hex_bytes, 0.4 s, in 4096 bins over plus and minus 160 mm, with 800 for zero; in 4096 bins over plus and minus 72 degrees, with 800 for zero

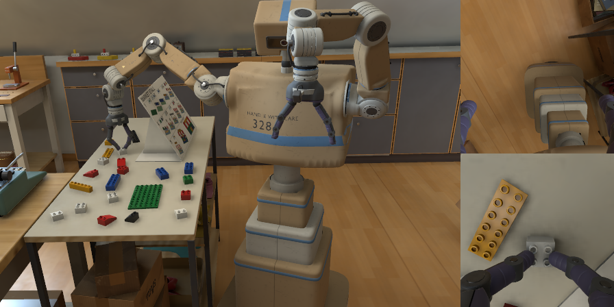R -480 632 1670, 0 100 0, 86 0 51, 14, tips 0 -11 146, 0 20 147. L 177 374 1025, 0 100 0, -94 0 35, 126, tips 0 75 146, 0 -74 147. Base. Camera 666, -1 38 93, 100 3 0

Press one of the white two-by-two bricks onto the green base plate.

7F78008138008008008E98005CF86B800A3389D800800800800800800000800800800800800800800800800
